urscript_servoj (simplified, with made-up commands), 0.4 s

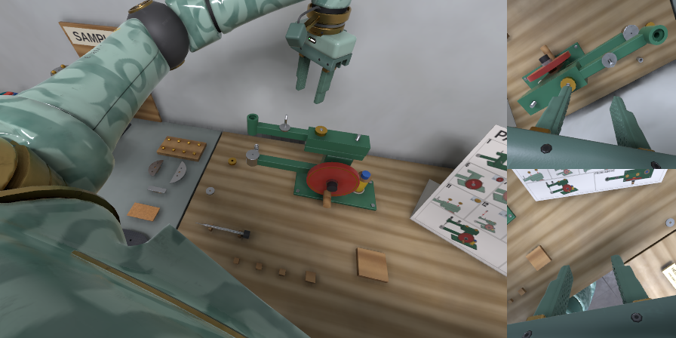R joints 87 71 -65 119 128 -120 88, 428 -337 323, 20 1 -98, 0 -100 -1, 49. L joints 94 33 -72 84 139 -137 -99, 531 197 332, 0 1 -100, 36 93 1, 49. Torso joints 373. Base. Head 36 52. Camera 115 44 602, 50 36 -79, 59 -81 0
right: servoj([1.5100, 1.2359, -1.1344, 2.0847, 2.2414, -2.1016, 1.5431])
right: rq_move(142)
left: servoj([1.6434, 0.5739, -1.2518, 1.4585, 2.4201, -2.3978, -1.7277])
left: rq_move(141)
set_torso([0.373])
set_base([0.000, 0.000, 0.0000])
set_head([0.6307, 0.9091])

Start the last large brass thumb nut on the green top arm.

right: servoj([1.5107, 1.2353, -1.1348, 2.0846, 2.2417, -2.1028, 1.5442])
left: servoj([1.8302, 0.8104, -1.4416, 1.5389, 2.5279, -2.3061, -1.1966])
